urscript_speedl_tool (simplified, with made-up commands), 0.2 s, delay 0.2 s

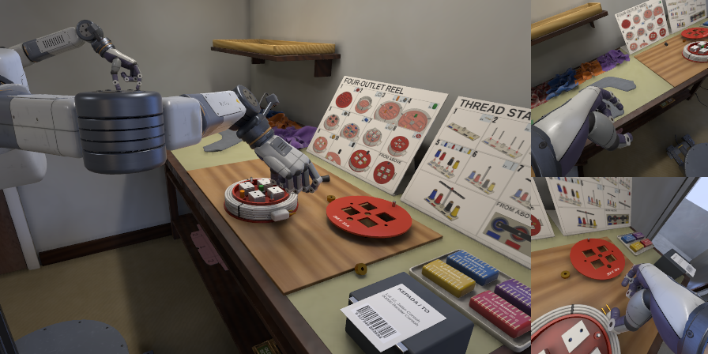R 68 335 709, 15 97 21, 83 -1 -55, 29, tips 16 16 109, 16 76 108, 6 44 74, -10 40 66, -22 39 59. L -481 195 1263, 10 93 -36, -95 -2 -32, 27, tips 15 -14 124, 21 -77 125, 6 -34 76, -9 -32 67, -20 -34 61. Base. Camera 1225, 0 39 92, 100 0 0

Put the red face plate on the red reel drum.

right: speedl(in_tool([0.102, 0.196, 0.031, 0.05, -0.36, -0.34]), a=5)
right: rq_move(190)
right: set_thumb([-0.001, -0.004, 0.005])
right: set_index([0.000, 0.000, 0.000])
right: set_middle([0.000, 0.000, 0.000])
right: set_ring([0.000, 0.000, 0.000])
right: set_little([0.000, 0.000, 0.000])
left: speedl(in_tool([0.000, 0.000, 0.000, 0.00, 0.00, 0.00]), a=5)
left: rq_move(184)
left: set_thumb([0.000, 0.000, 0.000])
left: set_index([0.000, 0.000, 0.000])
left: set_middle([0.000, 0.000, 0.000])
left: set_ring([0.000, 0.000, 0.000])
left: set_little([0.000, 0.000, 0.000])
set_base([0.000, 0.000, 0.00])
